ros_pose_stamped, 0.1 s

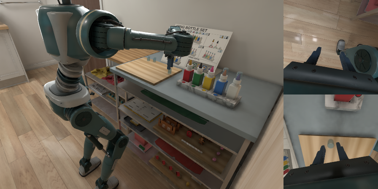R 501 -250 926, -1 0 -100, -96 -28 1, 36. L 144 290 462, -1 0 -100, -1 -100 0, 61. Base. Camera -311 -790 1309, 61 59 -53, 70 -71 1
right_pose: {position: {x: 0.5014, y: -0.2501, z: 0.9257}, orientation: {x: 0.800, y: -0.601, z: -0.004, w: 0.001}}
right_gripper: {position: 0.0361}
left_pose: {position: {x: 0.1437, y: 0.2898, z: 0.4621}, orientation: {x: 1.000, y: -0.004, z: -0.006, w: 0.002}}
left_gripper: {position: 0.0614}
base: {forward: 0.0000, left: 0.0000, turn_left: 0.000}

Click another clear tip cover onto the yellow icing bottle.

right_pose: {position: {x: 0.5010, y: -0.2504, z: 0.9042}, orientation: {x: 0.800, y: -0.601, z: -0.003, w: 0.001}}
left_pose: {position: {x: 0.1436, y: 0.2895, z: 0.4623}, orientation: {x: 1.000, y: -0.004, z: -0.006, w: 0.002}}
